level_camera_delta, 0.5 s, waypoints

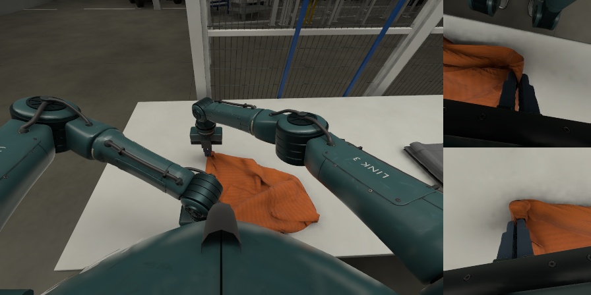R -54 522 440, -1 100 1, 100 1 1, 3. L -35 493 142, 0 100 0, -100 0 0, 7. Base. Head 0 48. Camera 1361, 0 74 67, 100 0 0

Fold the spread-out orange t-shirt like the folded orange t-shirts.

R500500500500500500497 L512498490500500500501 E500500
